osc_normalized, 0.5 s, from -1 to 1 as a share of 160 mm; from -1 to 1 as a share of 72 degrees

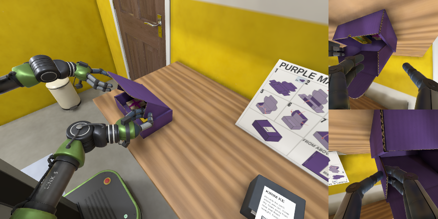R 438 -90 939, 92 29 -27, -31 95 0, 0, tips 0 -7 144, 12 7 147, -12 7 146. L 408 169 970, 72 -46 -52, 50 86 -9, 86, tips 0 53 145, 12 -51 146, -12 -51 146. Base. Camera 247 -448 1371, 42 56 -71, 78 -63 -3

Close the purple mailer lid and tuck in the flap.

[0.001, -0.002, -0.001, 0.000, 0.000, 0.000, 1.00, 0.000, 0.000, 0.000, 0.000, 0.000, 0.000, 0.000, 0.000, 0.000, 0.433, 0.117, 0.033, -0.134, 0.270, -0.297, -0.40, 0.000, 0.000, 0.000, 0.000, 0.000, 0.000, 0.000, 0.000, 0.000, 0.000, 0.000, 0.000]
